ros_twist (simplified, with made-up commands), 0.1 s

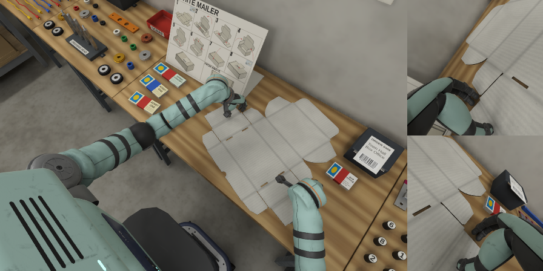R 521 -188 866, -12 4 -99, 96 -26 -13, 46, tips 13 11 104, 18 71 105, 4 68 105. L 623 189 866, -12 3 -99, -96 26 12, 46, tips 13 -11 104, 18 -72 105, 4 -68 105. Base. Camera 197 -133 1678, 29 37 -88, 69 -72 -8

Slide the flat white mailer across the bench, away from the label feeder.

right_twist: {linear: {x: -0.046, y: 0.000, z: 0.006}, angular: {x: 0.01, y: 0.00, z: 0.09}}
right_gripper: {position: 0.044}
right_thumb: {thumb_x: 0.000, thumb_y: 0.000, thumb_z: 0.000}
right_index: {index_x: 0.000, index_y: -0.011, index_z: 0.003}
right_middle: {middle_x: 0.000, middle_y: 0.000, middle_z: 0.000}
left_twist: {linear: {x: -0.079, y: 0.021, z: -0.004}, angular: {x: 0.01, y: 0.00, z: 0.17}}
left_gripper: {position: 0.044}
left_thumb: {thumb_x: 0.000, thumb_y: 0.000, thumb_z: 0.000}
left_index: {index_x: 0.000, index_y: 0.000, index_z: 0.000}
left_middle: {middle_x: 0.000, middle_y: 0.000, middle_z: 0.000}
cmd_vel: {linear: {x: 0.000, y: 0.000}, angular: {z: 0.00}}
